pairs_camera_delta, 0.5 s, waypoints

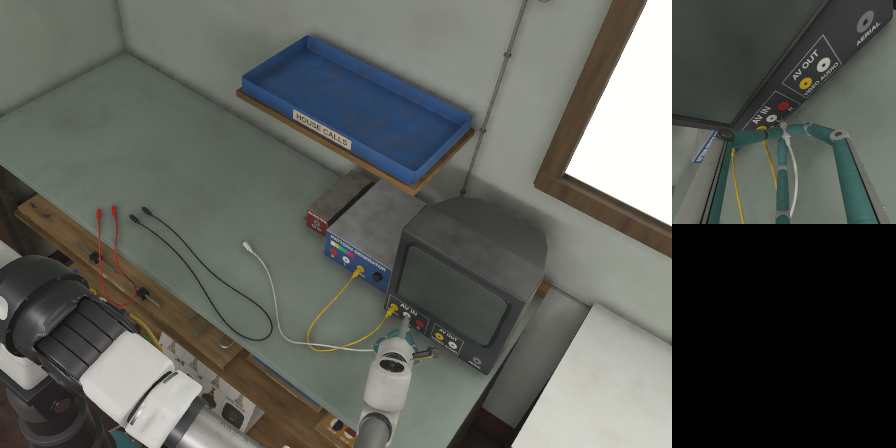R 153 250 1459, 20 -16 97, -24 95 20, 8, tips 0 -8 197, 11 4 199, -11 4 199. Base. Camera 1283, 8 -66 -74

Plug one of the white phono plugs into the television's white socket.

position x=+3 y=+32 z=+8 rotation rx=+3.3 ry=-5.7 rz=-7.0 grip=-8 thumb thumb_x=+0 thumb_y=+1 thumb_z=+0 index index_x=-9 index_y=-2 index_z=-3 middle middle_x=+9 middle_y=-2 middle_z=-3 | base forward=+0 left=+0 turn_left=+0.0
